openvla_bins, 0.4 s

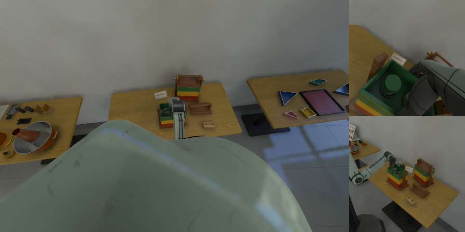R -18 -49 909, -2 47 88, -12 -88 47, 115, tips 19 -17 146, 28 132 146, 5 129 149, -16 129 145. Head 43 63. Camera 1728, 0 -46 -89

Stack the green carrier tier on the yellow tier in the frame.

128 126 124 128 128 128 255 129 124 126 128 132 125 128 132 126 128 132 125 128 128
